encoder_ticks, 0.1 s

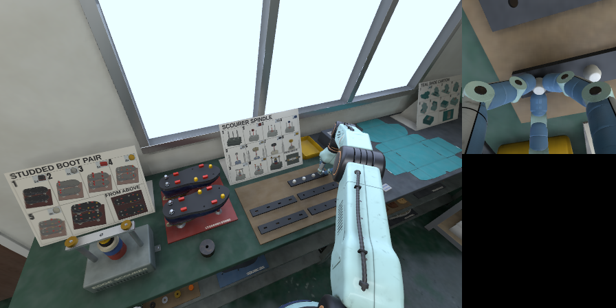R joints 43 75 35 4 66 -90, 503 -486 33, 1 0 -100, 71 70 0, 10, tips 0 -13 146, 11 6 146, -12 7 146. Torso joints 309. Base. Camera 47 181 767, 69 -26 -68, -35 -94 0
2539,2906,2443,2096,2794,1029,10,0,-13,146,11,6,146,-12,7,146,309,0,0,2048

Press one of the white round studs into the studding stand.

2539,2882,2464,2096,2796,1029,0,0,-3,141,-1,-1,138,0,0,139,309,0,0,2048
